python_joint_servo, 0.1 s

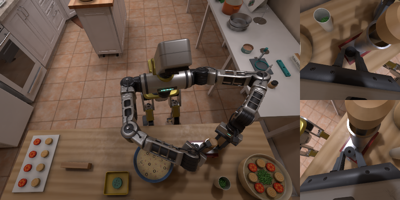R joints 96 4 -81 60 -58 90 -70, 444 92 128, -34 41 -85, 77 64 0, 31. L joints 115 68 -101 116 -75 65 -2, 445 207 128, 34 -40 -85, -76 -65 0, 31. Torso joints 320. Base. Camera 559 -128 911, -49 2 -87, 13 99 -5
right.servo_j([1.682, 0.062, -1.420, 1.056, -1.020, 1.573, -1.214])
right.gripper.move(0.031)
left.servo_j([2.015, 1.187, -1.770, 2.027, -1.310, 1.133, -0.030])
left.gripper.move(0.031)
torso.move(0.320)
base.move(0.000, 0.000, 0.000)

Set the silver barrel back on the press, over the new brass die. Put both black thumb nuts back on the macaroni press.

right.servo_j([1.673, 0.063, -1.425, 1.059, -1.025, 1.566, -1.217])
right.gripper.move(0.022)
left.servo_j([2.004, 1.188, -1.774, 2.030, -1.319, 1.123, -0.030])
left.gripper.move(0.022)
